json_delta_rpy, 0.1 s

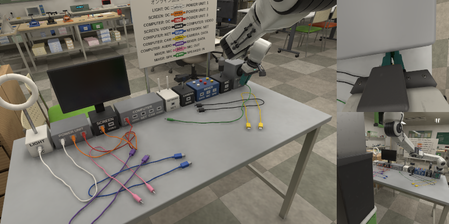R 829 -414 850, 36 1 -93, -1 -100 -1, 12. Base. Camera 38 461 1371, 76 -37 -53, -48 -88 -7

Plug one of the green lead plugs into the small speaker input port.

{"arm": {"position": {"x": 2.0, "y": 0.8, "z": 0.0}, "grip": 0.00}}
